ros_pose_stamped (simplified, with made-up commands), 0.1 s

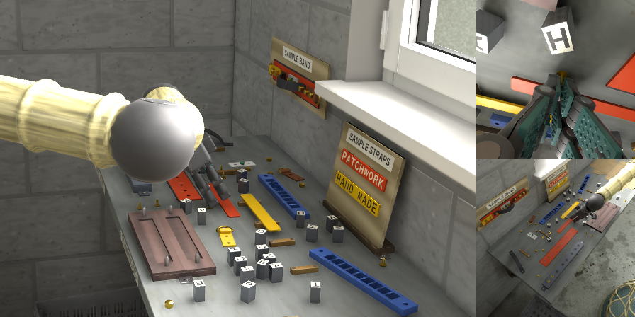R 683 -196 32, 49 -6 -87, 14 99 1, 4. Camera 88 -1552 612, 41 86 -32, 91 -42 4
pose: {position: {x: 0.6833, y: -0.1957, z: 0.0315}, orientation: {x: 0.067, y: 0.964, z: -0.013, w: 0.257}}
gripper: {position: 0.0036}

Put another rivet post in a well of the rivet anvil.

pose: {position: {x: 0.6765, y: -0.1921, z: 0.0492}, orientation: {x: 0.067, y: 0.964, z: -0.013, w: 0.257}}
gripper: {position: 0.0000}
